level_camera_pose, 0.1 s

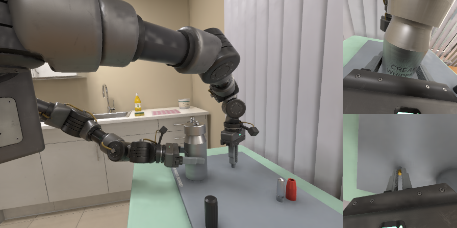R 226 296 627, 0 100 0, -72 1 -69, 11. L 82 249 578, 99 13 2, 2 0 -100, 79. Base. Camera 339, -1 16 99, 100 6 0
R557574407500600500428501431011 L520562395599513502502500400079 B500500500

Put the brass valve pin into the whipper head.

R557572407500600500428501431000 L521562395599512502502500400069
